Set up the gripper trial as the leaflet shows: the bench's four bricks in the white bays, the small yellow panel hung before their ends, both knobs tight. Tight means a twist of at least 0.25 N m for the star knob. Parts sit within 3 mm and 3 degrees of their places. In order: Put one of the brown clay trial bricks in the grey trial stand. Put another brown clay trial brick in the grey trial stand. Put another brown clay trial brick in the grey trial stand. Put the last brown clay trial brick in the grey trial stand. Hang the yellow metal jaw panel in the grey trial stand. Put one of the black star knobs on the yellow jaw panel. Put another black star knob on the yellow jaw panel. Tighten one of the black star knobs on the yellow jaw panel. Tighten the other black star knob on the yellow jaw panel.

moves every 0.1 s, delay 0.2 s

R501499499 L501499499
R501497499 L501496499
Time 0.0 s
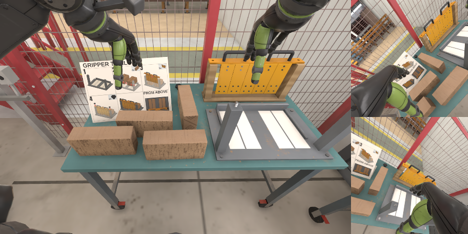C545 R545544336499600499523501597096t515488623i521606624m504606625r487607622l472604602e601522275 L468553343499600499476499403096t515512623i521394624m504394625r487393622l472396602e394536305 E513545

R500491498e500492500 L500490498e500491500
R500482498e500483500 L500482498e500483500
R500475499e499478500 L501475499e501478501
R501475499e499479500 L501475499e502478501
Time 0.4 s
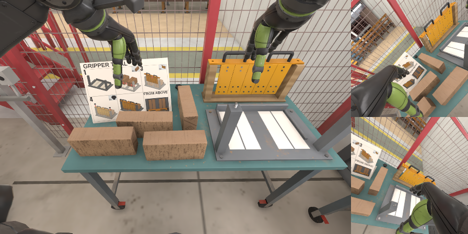C545 R545543336499600499523501597096t515488623i521606624m504606625r487607622l472604602e601523275 L468552343499600499476499403096t515512623i521394624m504394625r487393622l472396602e394537305 E513545

R501478499e500480500 L501478499e501480501
R501478498e500480500 L500478498e500480501
R501478498e500480500 L500478498e500480500
R501480498e500481500 L501480498e500481500
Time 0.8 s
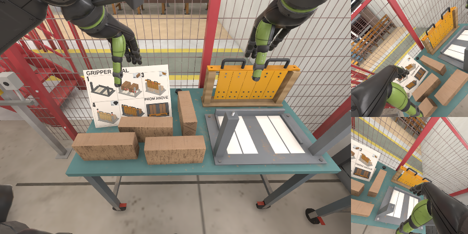C545 R545542336499600499523501597096t515488623i521606624m504606625r487607622l472604602e601522275 L468551343499600499476499403096t515512623i521394624m504394625r487393622l472396602e395536305 E513545

R500481499e500482501 L501481499e500482501
R500485499e501483501 L501485499e499482500
R501492499e502490501 L500492499e498489499
R501498498
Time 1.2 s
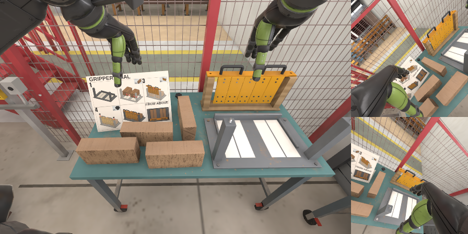C545 R545542336499600499523501597096t515488623i521606624m504606625r487607622l472604602e601522275 L468551343499600499476499403096t515512623i521394624m504394625r487393622l472396602e395536305 E513545

hold
L501498498
hold
E499500
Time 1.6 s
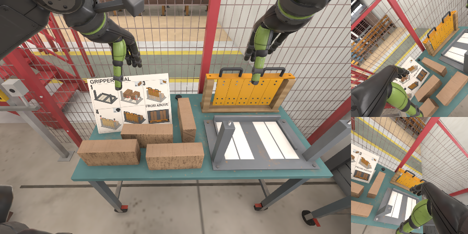C545 R545544336499600499523501597096t515488623i521606624m504606625r487607622l472604602e601522275 L468553342499600499476499403096t515512623i521394624m504394625r487393622l472396602e394536304 E513545

E486505
E465514
E448520
E451519
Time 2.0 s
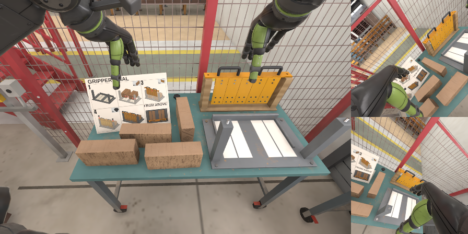C546 R542543338499600499520501598096t515488623i521606624m504606625r487607622l472604602e600522278 L465553342499600499479499402096t515512623i521394624m504394625r487393622l472396602e392536301 E511546

hold
hold
hold
hold
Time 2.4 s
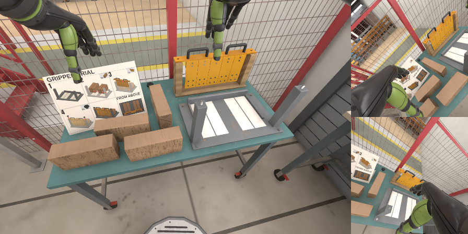C550 R521542345500600499502501600096t515488623i521606624m504606625r487607622l472604602e589520297 L445551335500600499498499400096t515512623i521394624m504394625r487393622l472396602e381534282 E501550

hold
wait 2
R492509498501497502500t500505501i500495501m500495500r500495500l500497502 L504505498501498497500t500496501i500505501m500505500r500505500l500503502
R481520498501494504500 L507513498503495493500
R472529498502492505500r500496500l500497502 L509520499504492489500r500504500l500503502
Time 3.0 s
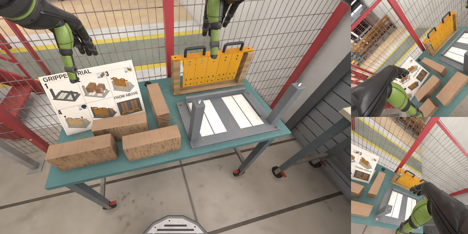C550 R520542345499600499500501600096t515488623i521605624m504606625r487607622l472604602e589520298 L444551334500600499499499400096t515512623i521395624m504394625r487393622l472396602e380534281 E500550

R466534497502491506500 L510525499505491487500t500498500
R465539497502490507500m500499500 L511529499505490487500
R467540497502491507500e494524510 L511531499505490487500
R472543497502492507500e494526509 L510538498505491488500
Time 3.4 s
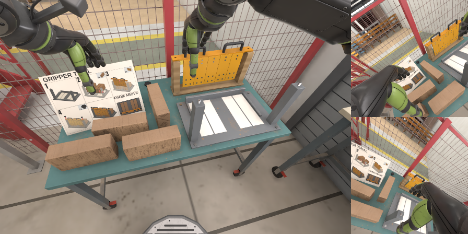C550 R506556345492600501488498599093t515493624i521601625m504602625r488602622l472601604e587528302 L449561334516598506511504401093t515507624i521399625m504399625r488398622l472399604e377540278 E500550

R477546497502493505500e496528508 L508545498504493491500
R485549497502495504500 L506548499502496495500
R491551498501497503500 L503550499
R496552498 L501550499
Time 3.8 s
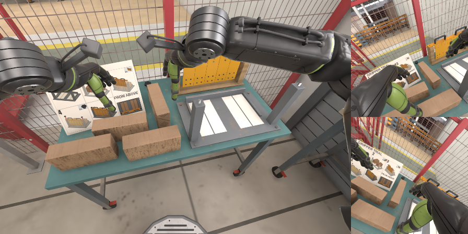C550 R494576345483599502477494597093t515493624i521601625m504601625r488602622l472601604e584539306 L453579334530594515524507403093t515507624i521399625m504399625r488398622l472399604e374548274 E500550

R499553498e500530501 L500550499e499517496
R501552498e501529499 L500549499
R501552498e501531498 L500549499
R501553498e499531497 L501550499
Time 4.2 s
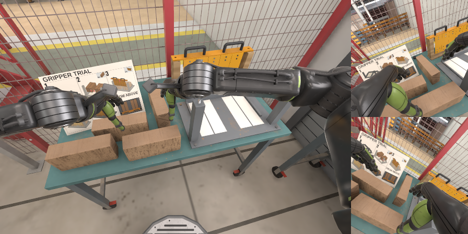C550 R492599344482598502475493597093t515493624i521601625m504601625r488602622l472601604e584552307 L453601334531594515525507403093t515507624i521399625m504399625r488398622l472399604e373557272 E500550

R501552499e496529497 L501549500
R501544499 L501542499
R501532498 L501530499
R501516498 L500515499
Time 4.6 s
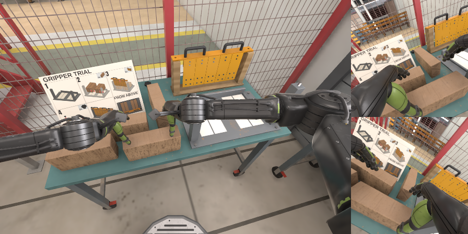C550 R492623345482598502476493597093t515493624i521601625m504601625r488602622l472601604e583565306 L453623334532594515525507403093t515507624i521399625m504399625r488398622l472399604e374565272 E500550

hold
R501499499
hold
R501499500500499500500
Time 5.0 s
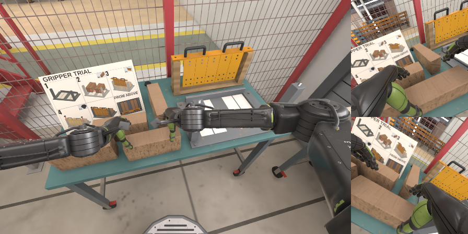C550 R492629344482598503476493597093t515493624i521601625m504601625r488602622l472601604e582571305 L453629334532594515525507403093t515507624i521399625m504399625r488398622l472399604e375569272 E500550

hold
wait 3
R501498498 L502498498
R502498498
L502498499
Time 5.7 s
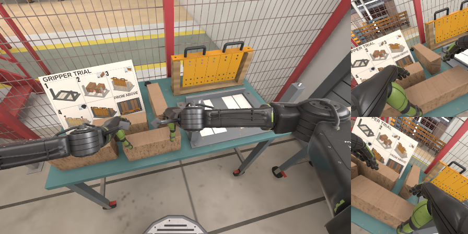C550 R492629345482598502475493597093t515493624i521601625m504601625r488602622l472601604e582571305 L453629334532594515525507403093t515507624i521399625m504399625r488398622l472399604e375569272 E500550

R501498499
hold
hold
R501513501 L503513500
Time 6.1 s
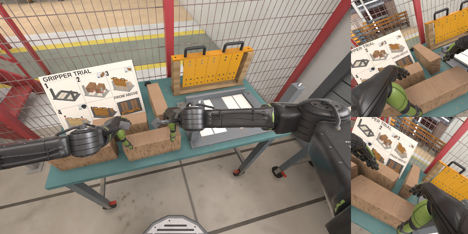C550 R492629344482598502475493597093t515493624i521601625m504601625r488602622l472601604e583571305 L453629334532594515525507403093t515507624i521399625m504399625r488398622l472399604e375569272 E500550

R502527503 L504527501500501500500
R502529502e496515497 L503529500
R501523500e496510498 L502523500
R501520499 L501520499
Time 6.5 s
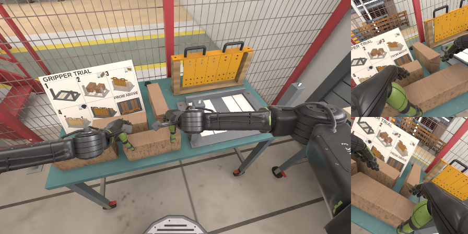C550 R493634345482598502475493597093t515493624i521601625m504601625r488602622l472601604e582574305 L454635335532594515524507403093t515507624i521399625m504399625r488398622l472399604e377572273 E500550

R501519499 L501518498
R501511498 L501511498
hold
R501499499
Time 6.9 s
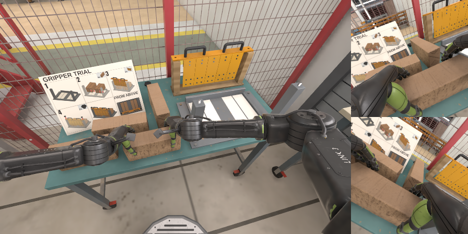C550 R493644346482598502475493597093t515493624i521601625m504601625r488602622l472601604e581579303 L454644335532594515524507403093t515507624i521399625m504399625r488398622l472399604e378577273 E500550

hold
Rt500506500i500495500m500495500r500495500l500496502 Lt500493500i500505500m500505500r500505500l500504502
L500499500
R501500499t500506500i500495500m500495500r500495500 L500500500t500494500i500505500m500505500r500505500
Rt500506500i500495500m500495500r500495500l501500500 L501500499t500494500i500505500m500505500r500505500l501504502
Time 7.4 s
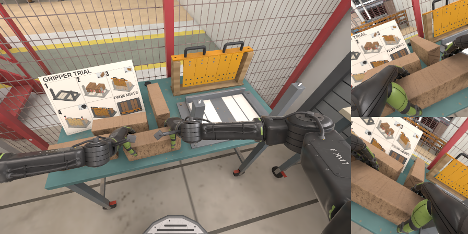C550 R493645345482598502475493597086t515496624i521597625m504598625r488599622l472599605e580580303 L454645335532594515524507403086t515503624i521403625m504401625r488401622l472401605e379578273 E500550

R501501499t500506500i500495500m500495500r500495500 L501500499t499493500i500505500m500505500r500505500
Rt500506500i500495500m500495500r500495500 L501500499t500493500i500505500m500505500r500505500l500503501
R500501499t500506500i500495500m500495500r500495500 L501501499t500494500i500505500m500505500r500505500l500504501
Rt500505500i500495500m500495500r500495500 Lt500495500i500505500m500505500r500505500l500505502
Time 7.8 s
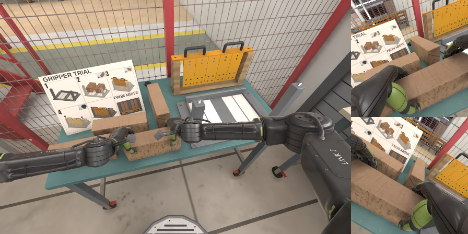C550 R493646346482598503475493597073t515504624i521591625m504592625r488592622l472598606e580580303 L454646335532594515524507403072t515495624i521409625m504408625r488407622l473406607e379578273 E500550

R501501498t500505500i500500501m500495500r500495500 L501500499t500500501i500505500m500505500r500505500l500509501
R501501498t500504500i500501500m500501500r500499500 L501500499t500501500i500501500m500505500r500505500
R501501498t500506500i500495500m500498500 L501501499m500505500r500505500
R501501498t501520498i500487499m500494499r500497500l500499501 Li500501500m499500500r500505500l500501500
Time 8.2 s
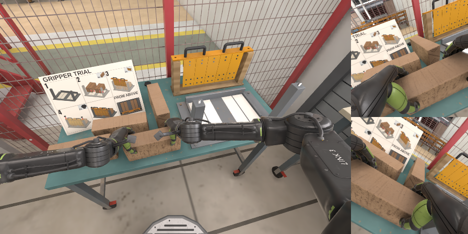C550 R493646346481598503475493597065t515509624i521590626m504588625r488588622l472598606e580581303 L454646335532594515524507403065t515494624i521413625m504413625r488414622l473414609e379578273 E500550

R501501498t502533494i500481499m500489499r500495500l500498501 L501501498t501484500i500508500m500502500r500501500l500502501
Rt502537492i499479499m500489499r500494500 Lt501470497i500515499m500506499r500503500l500503501
R501501498t502537491i499478498m500487498r500494500 Lt502461493i500520498m501510498r500505500
Rl500498501 Ll500502500
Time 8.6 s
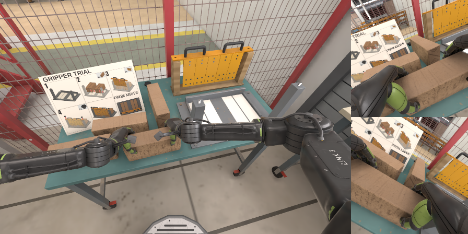C550 R493647346482598503475493597061t515511624i521588625m504588625r488588622l472598606e580581303 L454647335532594515524507403063t515493624i521415625m504415625r488415622l473415609e379578273 E500550

Lt502462492i499522497m500512498l500503500
Rl501498501 Le501497504
Ll500504501e502491509
Le503487512
Le504485514
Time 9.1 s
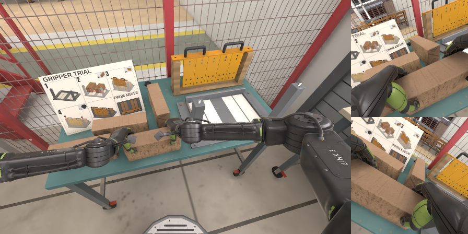C550 R493647346482598502475493597061t515512624i521588625m504588625r487588622l472597606e580581303 L454647335532594515524507403061t515491625i521415625m504415625r488415622l473415609e379578274 E500550

L501500499e504485514
Le505484515
Le506484515
Le508483516
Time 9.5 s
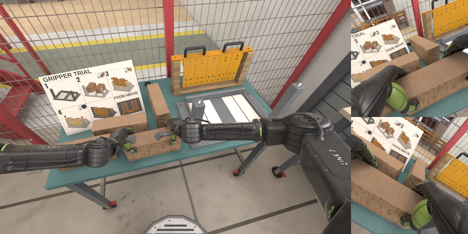C550 R493647346482598502475493597061t515512624i521588625m504588625r487588622l472597606e580581303 L454647335532594514524507403061t515491625i521415625m504415625r487415622l472416609e380571279 E500550

Le508486514
hold
hold
hold
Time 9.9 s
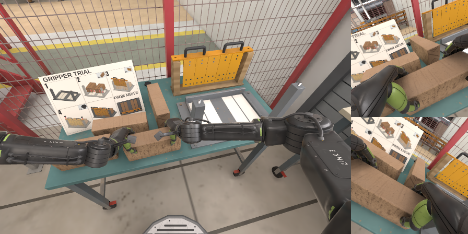C550 R493647346481598502475493597061t515512624i521588625m504588625r487588622l472597606e580581303 L454647335532594514524507403061t515491625i521415625m504415625r487416622l472416609e382564285 E500550

R501499498 L501498499
R501496498 L501494499
R501489498 L501488499
R501481498 L501480499
R501468499501501501500e503483505 L501467499t501461491l500502500
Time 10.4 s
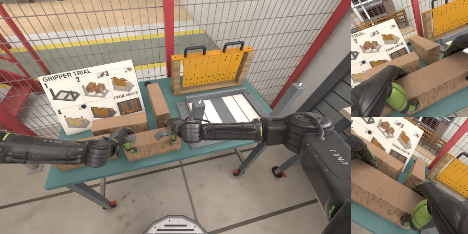C550 R493646345482598502475494597061t515512624i521588625m504588625r487588622l472597606e580581302 L454647334532594513524506403061t515491625i521415625m504415625r487416622l472416609e382563284 E500550

R501455501t503538491i500478498l501498501e504475507 L501455500t503460491l500501500
R502441501e505471507 L501441500
R502436501e504469507 L501436499
R502435502e503466507 L501436499
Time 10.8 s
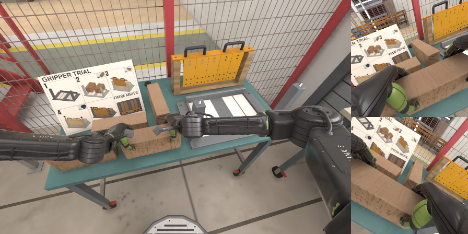C550 R493636344481598501475494597061t516511625i521587626m504587625r487587622l472595607e582576303 L455636333532594514524506403061t514492625i520416625m504416625r487416622l472416609e380559282 E500550

R502438501e501466506 L501439499
R502437501e500464505 L501437499
R502436501e500463503 L501438498e497471488
R503437501 L502438498
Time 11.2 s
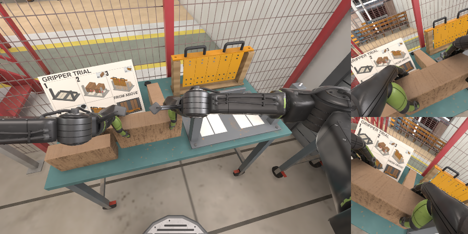C550 R493612344481598501475494597061t516510625i521586626m504586625r488587622l472595607e584563305 L455611334531594514524506403061t514492625i520416625m503416625r487416622l472416609e377546277 E500550

R504436502 L503437499501499500500
R508438505501500500500l500498501e502470498 L508439500501498500500
R514440509502498500500e506471495 L514440502501497499500
R523444516502496500500e512478492 L524445506501495499500
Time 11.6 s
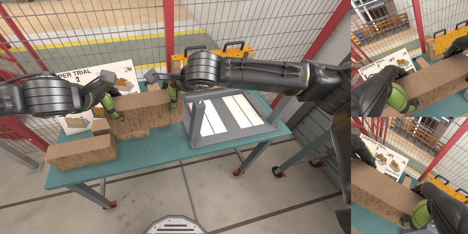C550 R493589344481598501474494596061t515510625i521586626m504586625r488586622l472595607e585549306 L455588334531594514525506403061t514492625i520416625m503416625r487416622l472416609e376536273 E500550

R531452522501494500500e516484490 L533452509501492500500
R539462528501491500500e518491489 L542462512500490500500
R543471532501490500500t503540490m500490498l502498500e519500489 L548471513501489500500
R545481532501489500500e514505492 L551482514501488499500
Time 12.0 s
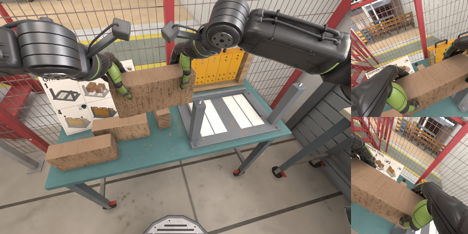C550 R503570352482598499465494594061t515510625i522585626m504586625r488586622l471594608e591541303 L466569338529594518534507406061t514492625i520416625m503416625r487416622l472416609e385523280 E500550

R545487533501489500500l502496501e510506494 L551487515501487499500
R544491532501489500500m500489498l501495501e505508498 L551491515501487499500e566488528
R543492530501488500500e499507502 L550491515501488499500e567493523
R542492530501488500500e492504505 L551491515501488499500e568498518
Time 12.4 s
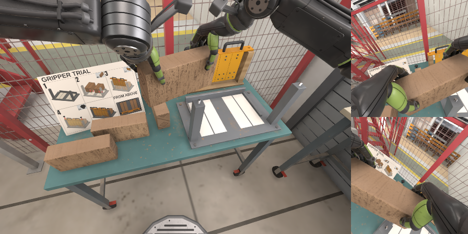C550 R521565366481598496449494586061t514510625i522585626m504586625r488587622l472591608e597542298 L487565345525594522551507414061t514492625i520416625m503416625r487416622l472416609e409511294 E500550

R540494529501489499500e485501510 L549492515501487500500e568504513
R533493524501490499500e481498511 L541492512501489499500e559507508
R524493517501493499500e480496511 L529492509502492499500e542511505
R510492507501497499500e485496508 L511491503502495499500e522510504
